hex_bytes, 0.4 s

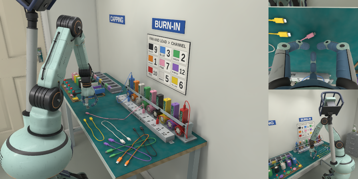R -308 642 1314, 3 100 -2, 1 2 100, 23, tips 0 -20 133, 17 10 133, -17 10 132. Base. Camera 683, 0 37 93, 100 1 0

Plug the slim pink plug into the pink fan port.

87F73C84180680588ED60800800800800800800800800800800800800
